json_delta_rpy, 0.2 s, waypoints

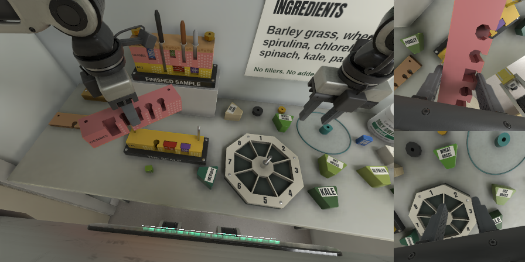R 384 -256 157, 4 1 -100, -14 -99 -1, 41. L 342 178 184, 1 1 -100, -82 -57 -1, 52. Base. Head 5 57. Camera 110 6 480, 54 5 -84, 9 -100 0

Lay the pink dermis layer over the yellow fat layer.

{"right": {"position": {"x": 9.3, "y": -58.4, "z": 0.0}, "rotation": {"roll": 0.0, "pitch": 0.5, "yaw": -1.0}}, "left": {"position": {"x": 3.7, "y": -30.7, "z": 1.0}, "rotation": {"roll": 0.0, "pitch": 0.0, "yaw": -22.5}, "grip": 0.38}}
